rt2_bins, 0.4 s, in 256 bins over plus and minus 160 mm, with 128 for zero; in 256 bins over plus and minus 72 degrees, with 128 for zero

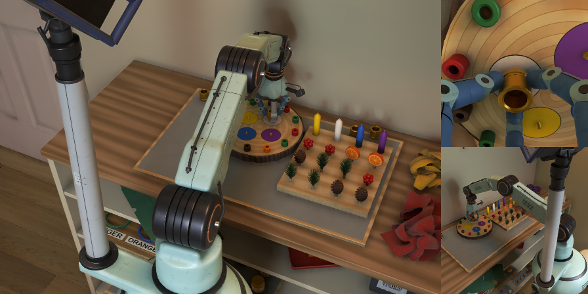R 652 91 59, 1 0 -100, -83 56 0, 27, tips 0 -20 146, 19 11 146, -19 11 146. Base. Camera -690 -456 1258, 64 35 -68, 45 -89 -4

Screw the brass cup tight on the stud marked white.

0 127 127 128 128 129 43 235 128 131 127 125 126 126 132 127 126 128 128 128
